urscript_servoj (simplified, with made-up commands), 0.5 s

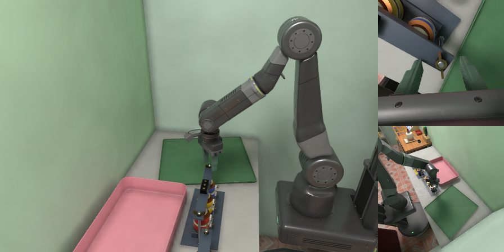R joints -3 25 105 0 50 144, 441 -44 155, 0 0 -100, 64 -77 0, 54. Torso joints 431. Base. Camera 313 817 795, 21 -86 -48, -97 -22 -3
servoj([-0.0569, 0.4320, 1.8381, -0.0001, 0.8757, 2.5100])
rq_move(130)
set_torso([0.431])
set_base([0.000, 0.000, 0.0000])

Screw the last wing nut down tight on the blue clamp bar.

servoj([-0.0594, 0.4326, 1.8398, -0.0026, 0.8744, 2.1331])
set_base([0.000, 0.000, 0.0002])
